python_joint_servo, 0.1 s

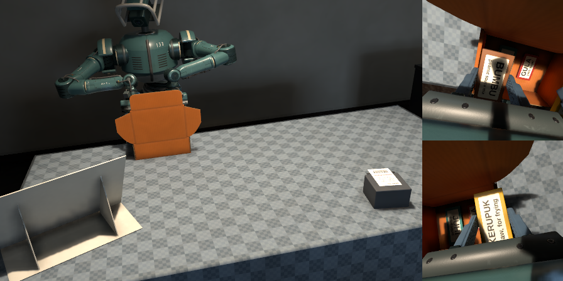R joints 75 37 -85 121 48 -90 83, 463 -107 130, 50 -1 -86, -2 -100 0, 57. L joints 93 29 -98 101 -96 80 -108, 470 82 135, 14 0 -99, -1 -100 0, 55. Torso joints 341. Base. Camera 2188 -45 853, -89 14 -44, 19 98 -6
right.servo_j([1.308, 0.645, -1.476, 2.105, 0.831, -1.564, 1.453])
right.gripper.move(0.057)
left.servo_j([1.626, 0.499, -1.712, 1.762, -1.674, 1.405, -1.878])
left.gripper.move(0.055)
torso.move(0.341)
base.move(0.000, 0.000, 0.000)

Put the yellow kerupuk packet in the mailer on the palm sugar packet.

right.servo_j([1.310, 0.572, -1.470, 2.067, 0.828, -1.589, 1.472])
right.gripper.move(0.054)
left.servo_j([1.627, 0.499, -1.712, 1.764, -1.675, 1.405, -1.876])
left.gripper.move(0.050)
